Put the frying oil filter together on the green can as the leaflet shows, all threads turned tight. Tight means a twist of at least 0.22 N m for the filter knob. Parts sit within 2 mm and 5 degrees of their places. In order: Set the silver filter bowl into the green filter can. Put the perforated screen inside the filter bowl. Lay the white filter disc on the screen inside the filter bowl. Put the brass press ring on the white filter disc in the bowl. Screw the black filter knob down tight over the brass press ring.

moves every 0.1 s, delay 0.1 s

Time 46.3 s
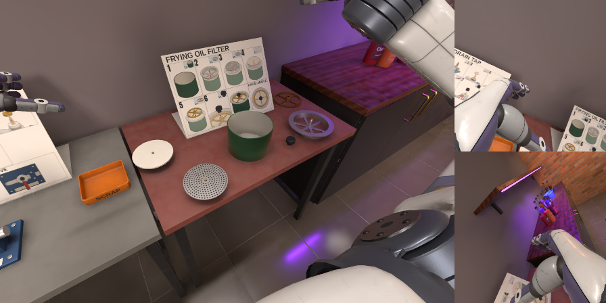C545 R552520382461523589592498540096t515488623i521606624m504606625r487607622l472604602e614554312 L417546331542540582585515449096t515512623i521394624m504394625r487393622l472396602e384597242 E468545

hold
B500497498
B500488492
B500476484
B500464476
B501454469
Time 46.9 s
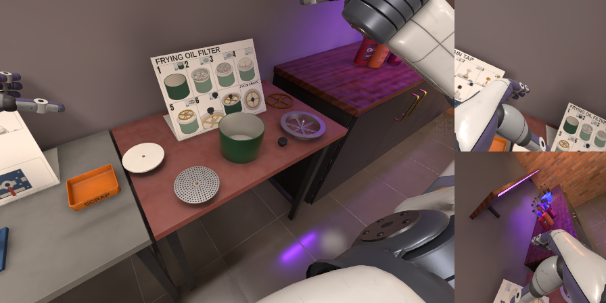C544 R552520382462523590592498540096t515488623i521606624m504606625r487607622l472604602e613554313 L417546331542540582585515449096t515512623i521394624m504394625r487393622l472396602e383597240 E469545

B503446463
B504441460
B506437457
B509435456
B511436456
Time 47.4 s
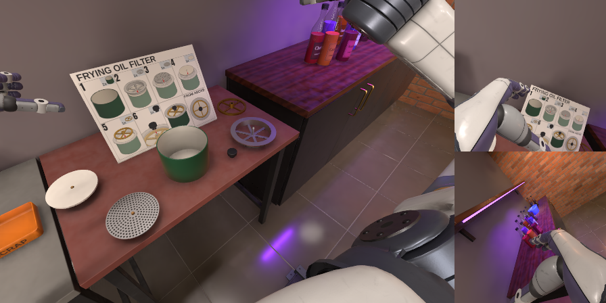C544 R552520382461523589592498540096t515488623i521606624m504606625r487607622l472604602e610555312 L417546331542540582585515449096t515512623i521394624m504394625r487393622l472396602e381597238 E469545

B512440458
B512446462
B512454468
B511464474
B508474481
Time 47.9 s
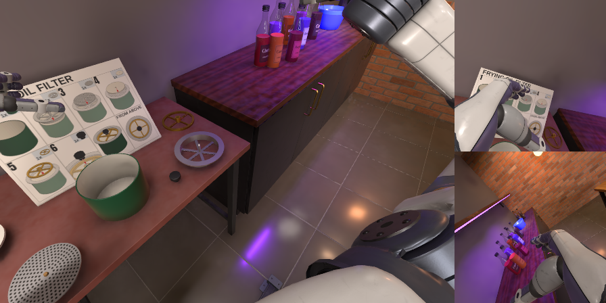C545 R551520382461523589592499540096t515488623i521606624m504606625r487607622l472604602e611555311 L417545331541540582585515449096t515512623i521394624m504394625r487393622l472396602e382597239 E468545

B505485489
hold
hold
hold
hold
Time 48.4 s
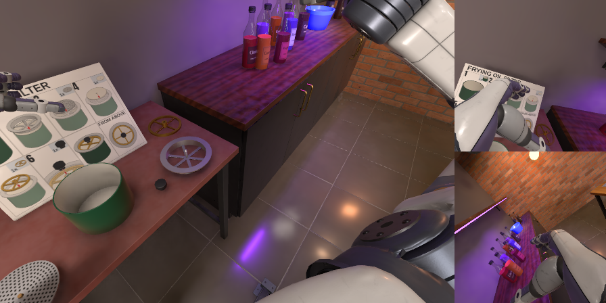C544 R552520382461523589592498540096t515488623i521606624m504606625r487607622l472604602e614555312 L417546331542540582585515450096t515512623i521394624m504394625r487393622l472396602e384597242 E468545

hold
hold
hold
hold
E505501
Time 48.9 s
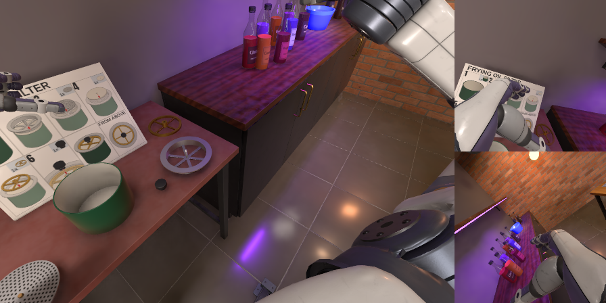C545 R552520382461523589592498540096t515488623i521606624m504606625r487607622l472604602e614554312 L417546331542540582585515449096t515512623i521394624m504394625r487393622l472396602e384597242 E468545

E526506
E558512
E587518
E602521
E596520
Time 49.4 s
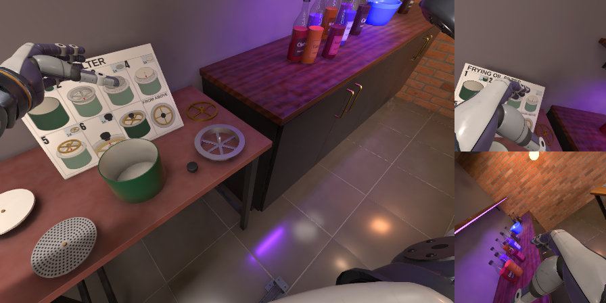C547 R587519365485523596599498516096t515488623i521606624m504606625r487607622l472604602e630553282 L444545349560540569570515430096t515512623i521394624m504394625r487393622l472396602e390596270 E483548

E570515
hold
hold
hold
hold
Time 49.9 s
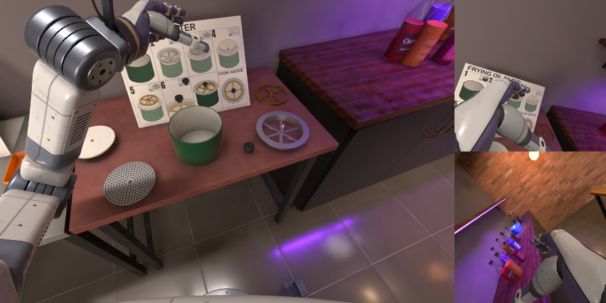C551 R623518334514523596599498486096t515488623i521606624m504606625r487607622l472604602e640552242 L481543360578540548546515413096t515512623i521394624m504394625r487393622l472396602e407595301 E500551

hold
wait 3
Re501504504
hold
Re500510508
Re499516512
